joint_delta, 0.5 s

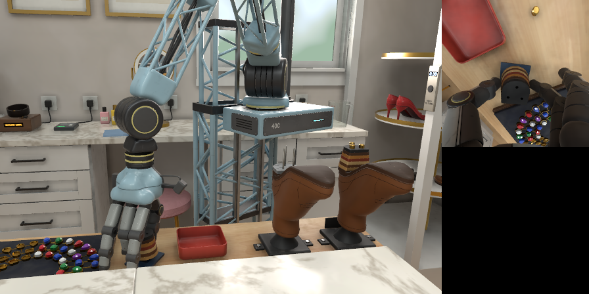R joints 51 45 -20 111 32 28 -42, 310 -573 44, 2 -3 -100, 63 -78 3, 56, tips 0 -42 176, 30 94 176, 0 38 178, -30 95 176. Torso joints 519. Camera 987 -836 436, -80 56 -24, 57 82 1

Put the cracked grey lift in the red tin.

R450443442509480564548526t500486500i500524487m500514500r500521488
